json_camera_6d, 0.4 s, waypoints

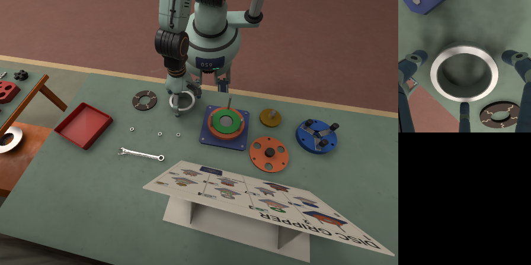R -67 -128 734, 3 47 88, -95 29 -12, 119, tips 0 -68 147, 59 34 146, -59 34 147. Base. Camera 614, -2 -48 -88
{"arm": {"position": [-0.067, -0.128, 0.734], "rotation": [0.311, 0.835, -0.454, -0.950, 0.286, -0.125], "gripper": 0.119, "thumb": [0.000, -0.068, 0.147], "index": [0.059, 0.034, 0.146], "middle": [-0.059, 0.034, 0.147]}, "base": [0.000, 0.000, 0.000]}

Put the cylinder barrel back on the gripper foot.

{"arm": {"position": [-0.067, -0.124, 0.741], "rotation": [0.311, 0.834, -0.456, -0.950, 0.286, -0.125], "gripper": 0.120, "thumb": [0.000, -0.068, 0.146], "index": [0.059, 0.034, 0.146], "middle": [-0.059, 0.034, 0.146]}, "base": [0.000, 0.000, 0.000]}
